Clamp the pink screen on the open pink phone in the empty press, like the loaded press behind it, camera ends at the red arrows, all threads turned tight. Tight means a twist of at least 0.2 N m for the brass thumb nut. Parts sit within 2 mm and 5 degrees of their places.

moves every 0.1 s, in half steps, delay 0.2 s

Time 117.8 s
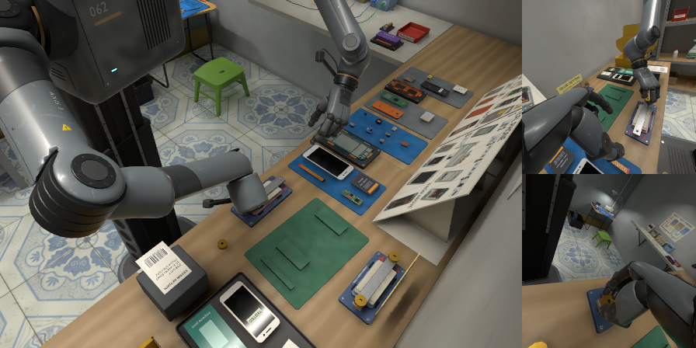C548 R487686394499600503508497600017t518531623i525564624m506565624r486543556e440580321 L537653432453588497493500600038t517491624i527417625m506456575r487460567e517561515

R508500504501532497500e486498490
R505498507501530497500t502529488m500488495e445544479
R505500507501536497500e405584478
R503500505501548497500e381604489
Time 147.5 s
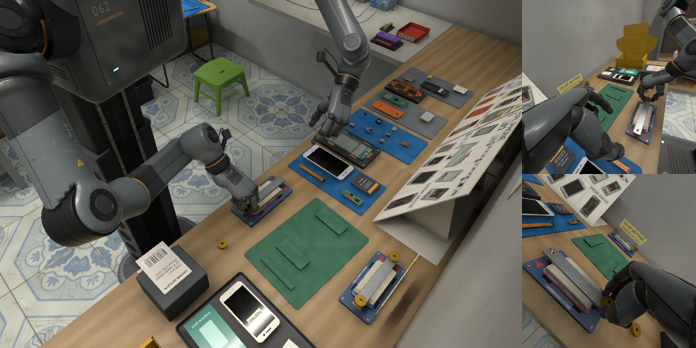C548 R489686395503600498583496444016t516530623i525561624m506564625r486543556e428610333 L537653432453588497493500600038t517491624i527417625m506456575r487460567e517561516

R500502500500512500500
R500502500500522500500
R499502498500532500500
R499502498500538500500e499526530
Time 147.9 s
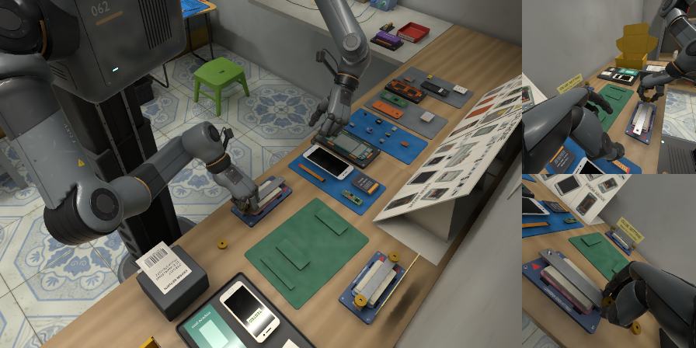C548 R489686396503600498579496439016t515530623i525560624m506564625r486543556e427611335 L537653432453588497493500600038t517491624i527417625m506456575r487460567e517561516

R497502499500538500500
R497502499500536500500t509538481i499484493m500477488
R497502499500534500500
R497502499500528500500
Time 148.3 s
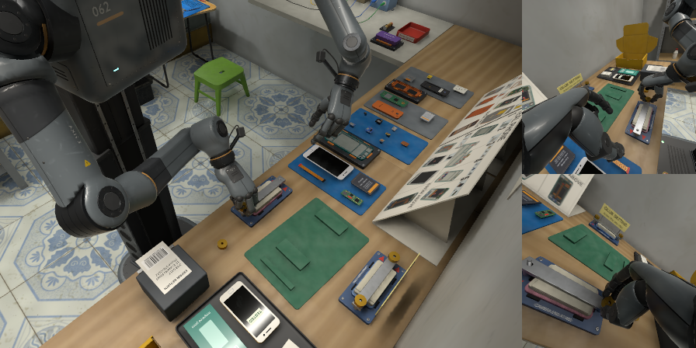C548 R489686395503600497560496420016t514530623i525560624m506565625r486543556e427616341 L537653432453588497493500600038t517491624i527417625m506456575r487460567e517561516

R496502501500520500500
R496502501501512502500
hold
hold
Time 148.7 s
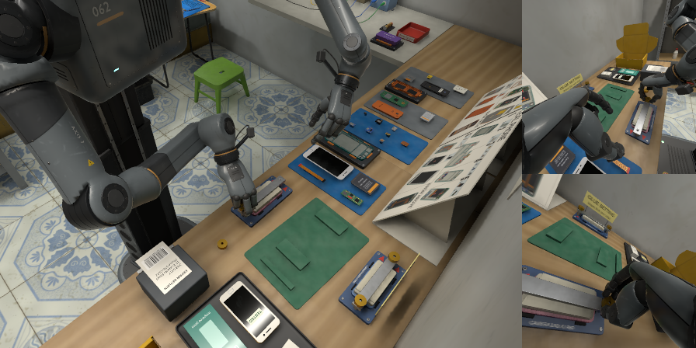C548 R489686395502600497545496411015t514530623i525560624m506565625r486543556e426620347 L537653432453588497493500600038t517491624i527417625m506456575r487460567e517561516

Rt507529489i499488496m500481492
Rt502510498i500496499m500493498
Rt500499500i500501500m500501500
Ri500501500
R496502501t500499500i500501500m500501500
R496502501500500500500t500498500i500502500m500501500
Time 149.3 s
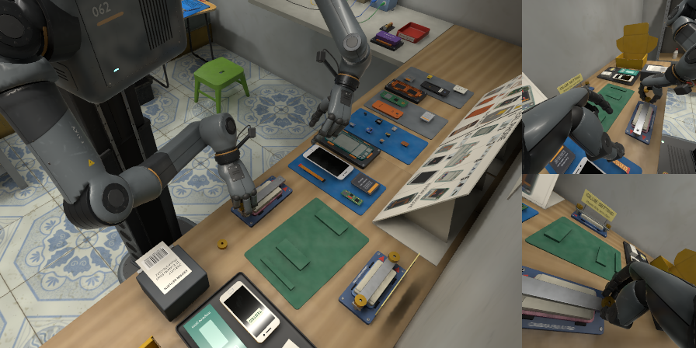C548 R489686395502600497544496410019t514528623i525562624m506567625r486543556e426620347 L537653432453588497493500600038t517491624i527417625m506456575r487460567e517561516

Rt501494500i501506500m500505500r500499502
R497500499t502494500i501508500m500506499r500499505
Rt502496500i501508500m500504499r500499505
Ri500504500m500500499r500499505
